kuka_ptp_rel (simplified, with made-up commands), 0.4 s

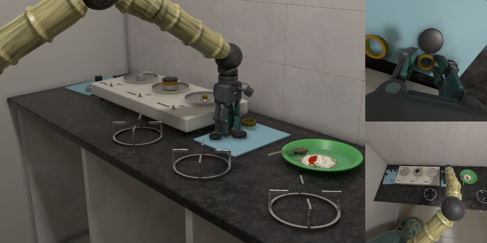R joints 137 39 -3 77 -31 -57 79, 775 -659 36, 0 1 -100, -100 4 0, 49. Torso joints 535. Base. Camera -443 -1576 597, 69 64 -34, 67 -74 -2

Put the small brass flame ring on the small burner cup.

PTP_REL {A1 -0.57, A2 -0.01, A3 0.09, A4 -0.04, A5 0.13, A6 0.45, A7 -0.03}
